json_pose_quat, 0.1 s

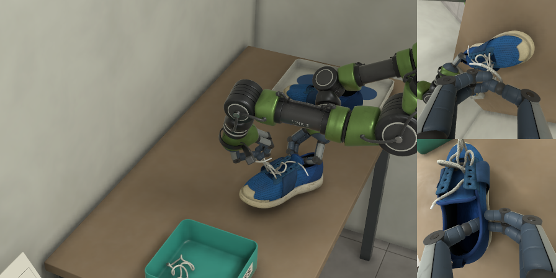R 486 17 57, 37 55 -75, 83 -56 0, 1, tips 0 -11 128, 12 5 129, -12 8 131. L 531 160 165, -25 -56 -79, 73 42 -54, 0, tips 0 3 129, 12 0 129, -12 -2 132. Base. Camera 23 1437 1213, 37 -72 -59, -89 -45 -1
{"right": {"position": [0.486, 0.017, 0.057], "rotation": [0.168, -0.826, -0.437, -0.314], "gripper": 0.001, "thumb": [0.000, -0.011, 0.128], "index": [0.012, 0.005, 0.129], "middle": [-0.012, 0.008, 0.131]}, "left": {"position": [0.531, 0.160, 0.165], "rotation": [0.016, 0.428, 0.843, -0.326], "gripper": 0.000, "thumb": [0.000, 0.003, 0.129], "index": [0.012, 0.000, 0.129], "middle": [-0.012, -0.002, 0.132]}, "base": [0.000, 0.000, 0.000]}

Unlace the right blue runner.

{"right": {"position": [0.483, 0.014, 0.048], "rotation": [0.167, -0.824, -0.439, -0.318], "gripper": 0.000, "thumb": [0.000, 0.004, 0.118], "index": [0.012, -0.005, 0.124], "middle": [-0.012, -0.006, 0.122]}, "left": {"position": [0.531, 0.166, 0.177], "rotation": [0.017, 0.422, 0.846, -0.327], "thumb": [0.000, -0.013, 0.116], "index": [0.012, 0.011, 0.122], "middle": [-0.012, 0.011, 0.122]}}
